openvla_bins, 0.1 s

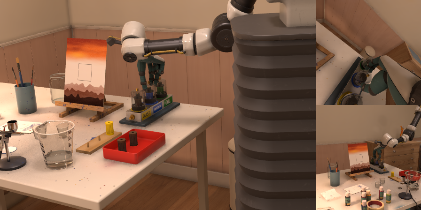R -29 -73 1841, 7 95 31, 47 -31 83, 41, tips 17 18 124, 24 74 126, 7 73 125, -10 43 56, -22 42 51. Base. Camera 1338, -6 -95 -31

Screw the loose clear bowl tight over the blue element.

128 128 128 127 116 124 123 127 127 128 128 130 128 128 130 128 128 128 128 128 128 128 128 128 128
